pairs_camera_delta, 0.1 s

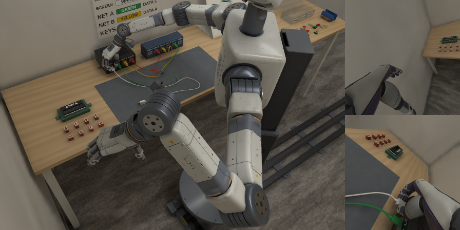R -334 -262 1607, -4 67 74, -81 41 -42, 14, tips 16 33 124, 24 62 125, 6 62 125, -10 43 56, -22 42 51. L -135 101 728, -4 66 75, 99 11 -4, 96, tips 15 12 123, 21 -106 124, 4 -106 125, -13 -107 122, -28 -104 102. Base. Camera 1097, 4 -66 -75

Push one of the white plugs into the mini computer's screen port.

R: position x=-4 y=-7 z=+6 rotation rx=+0.2 ry=-0.3 rz=+0.4 grip=-14 thumb thumb_x=+1 thumb_y=+28 thumb_z=-11 index index_x=-2 index_y=-14 index_z=-5 middle middle_x=-1 middle_y=-12 middle_z=-5 ring ring_x=+0 ring_y=+0 ring_z=+0 little little_x=+0 little_y=+0 little_z=+0 | L: position x=-1 y=-1 z=+1 rotation rx=-0.1 ry=+0.0 rz=+0.0 | base forward=+0 left=+0 turn_left=+0.0
